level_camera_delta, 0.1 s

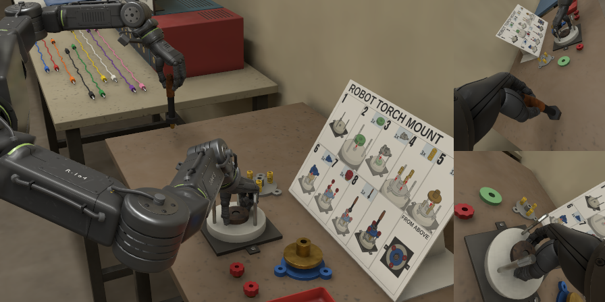R 7 672 1015, 0 100 0, 60 0 80, 52, tips 13 5 105, 20 70 106, 5 70 105, -8 34 56, -18 33 50. L -160 525 1407, 0 100 0, -90 0 43, 15, tips 13 -24 105, 18 -53 106, 4 -50 105, -10 -45 102, -23 -46 92. Base. Camera 715, -1 46 89, 100 2 0

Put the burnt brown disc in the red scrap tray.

R500500500500500500482t501522497i499492499m500490498r500500498l501500498 L500499500500500500485t502486496i499514495m500501500r500500500l500500500 B500500500
